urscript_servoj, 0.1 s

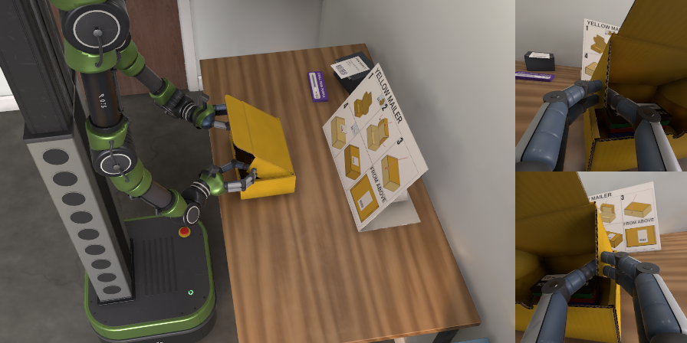R joints -8 -11 41 135 -71 -67, 387 -100 115, 99 17 0, 17 -98 -7, 0, tips 0 -8 144, 12 7 144, -12 8 146. L joints 5 -11 41 122 -76 -62, 390 116 117, 98 -20 1, -20 -98 7, 0, tips 0 8 144, 12 -6 144, -12 -8 146. Torso joints 838. Base. Camera 230 -1137 1445, 10 61 -79, 99 -16 0
servoj([-0.1332, -0.1955, 0.7081, 2.3554, -1.2472, -1.1627]) # right
rq_move(255) # right
set_thumb([0.000, -0.008, 0.144]) # right
set_index([0.012, 0.007, 0.144]) # right
set_middle([-0.012, 0.008, 0.146]) # right
servoj([0.0791, -0.1947, 0.7235, 2.1242, -1.3268, -1.0774]) # left
rq_move(255) # left
set_thumb([0.000, 0.008, 0.144]) # left
set_index([0.012, -0.006, 0.144]) # left
set_middle([-0.012, -0.008, 0.146]) # left
set_torso([0.838])
set_base([0.000, 0.000, 0.0000])

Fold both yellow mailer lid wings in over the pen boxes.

servoj([-0.1337, -0.1953, 0.7134, 2.3474, -1.2420, -1.1548]) # right
set_thumb([0.000, 0.009, 0.135]) # right
set_index([0.012, -0.005, 0.139]) # right
set_middle([-0.012, -0.007, 0.138]) # right
servoj([0.0724, -0.1911, 0.7192, 2.1237, -1.3192, -1.0749]) # left
set_thumb([0.000, 0.006, 0.144]) # left
set_middle([-0.012, -0.007, 0.145]) # left
set_base([0.000, 0.000, -0.0002])
